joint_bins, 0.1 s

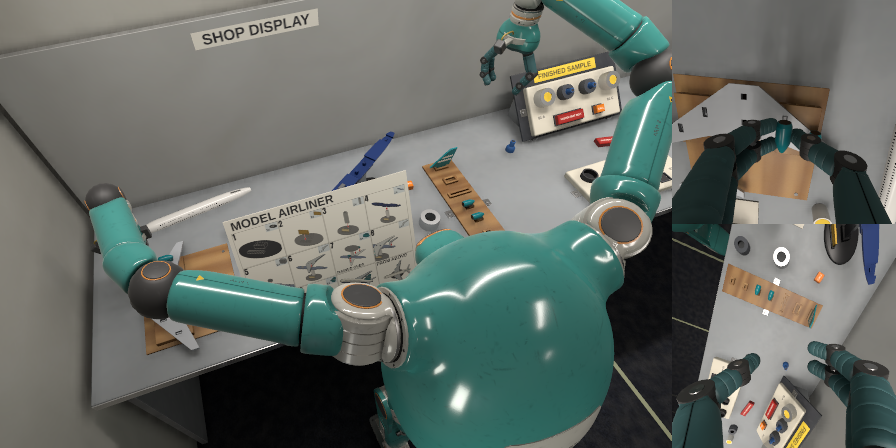R joints 118 74 -73 84 -67 112 -165, 460 -294 359, -1 0 -100, 90 43 -1, 52, tips 0 -35 146, 12 34 146, -12 34 147. L joints 76 86 -77 55 -76 85 -12, 448 627 78, -7 1 -100, 100 4 -7, 11, tips 0 14 145, 12 -15 147, -12 -14 146. Torso joints 474. Base. Camera -208 341 930, 58 -18 -80, -33 -94 -3

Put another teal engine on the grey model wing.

128 128 128 128 128 128 128 104 128 128 128 128 128 128 128 128 128 126 127 128 127 128 126 127 0 128 128 128 128 128 128 128 128 128 128 128 128 128
